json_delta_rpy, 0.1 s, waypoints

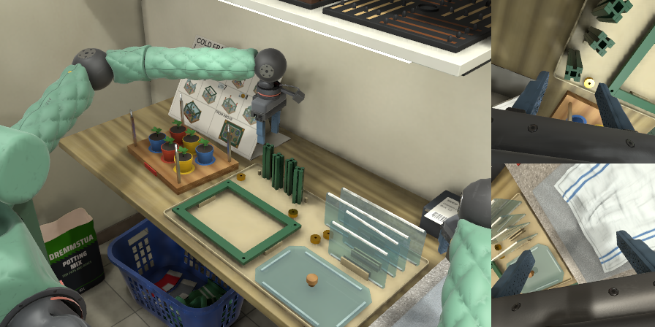R 679 -559 246, 31 14 -94, -27 -93 -23, 110. L 849 143 152, 0 0 -100, -96 -27 0, 63. Base. Camera -44 -835 920, 53 64 -55, 77 -64 0

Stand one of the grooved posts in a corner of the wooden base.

{"right": {"position": {"x": -0.3, "y": 0.8, "z": 0.6}}, "left": {"position": {"x": 0.5, "y": -1.8, "z": -6.6}, "rotation": {"roll": -0.2, "pitch": 0.2, "yaw": -0.5}}, "base": {"forward": -0.1, "left": 0.0, "turn_left": 0.0}}
